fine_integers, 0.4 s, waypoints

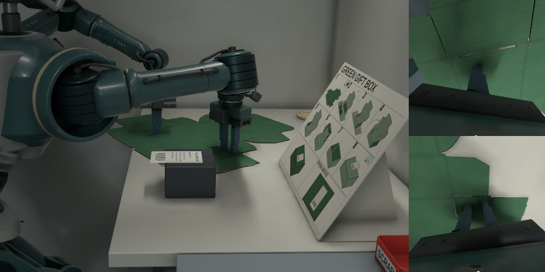R 537 -155 15, 0 0 -100, 4 -100 0, 25. L 492 99 15, 1 1 -100, 84 -54 1, 0. Base. Camera -475 -1098 487, 66 68 -30, 72 -69 2
53692,-15508,1499,31403,673,-6,2548,49169,9922,1510,-27568,-15008,-260,0,0,0,0

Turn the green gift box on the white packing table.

56284,-16370,705,31299,1930,-62,2540,47565,8094,618,-26937,-15988,-109,0,2,2,-1
